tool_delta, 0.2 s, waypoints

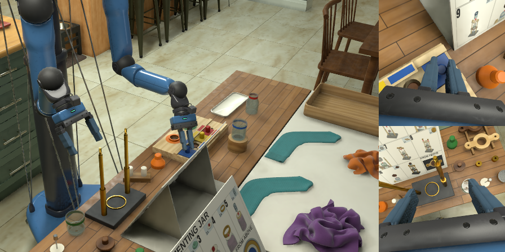R -282 858 1247, 48 80 -36, -60 0 -80, 94. L 42 1070 1564, 21 78 -59, -94 1 -34, 19. Base. Camera 1133, 2 53 85, 100 -4 0

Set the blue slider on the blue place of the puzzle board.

R500500500500500499500 L490486493501500499494 B500500500
